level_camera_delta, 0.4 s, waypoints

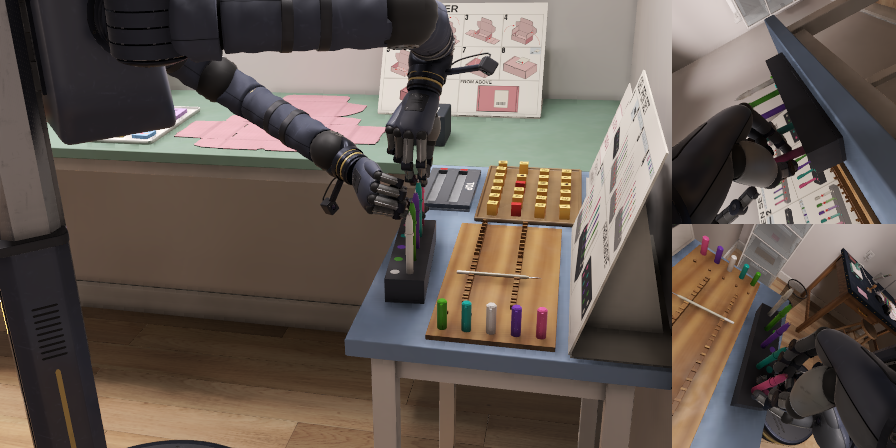R 122 483 1319, 0 100 0, -43 0 -91, 20, tips 15 29 125, 24 64 125, 6 65 126, -10 40 66, -21 39 59. L 116 548 1318, 93 26 -26, 27 0 96, 0, tips 15 -36 125, 16 -59 126, 6 -43 74, -10 -40 66, -22 -39 59. Base. Camera 615, -2 39 92, 100 5 0

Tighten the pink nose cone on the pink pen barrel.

R500500500500500501499t500500499i500499500m499500500r500500500l500500500 L500500500500501500501t502478491i503520491m500500495r500500495l500500498 B500500500
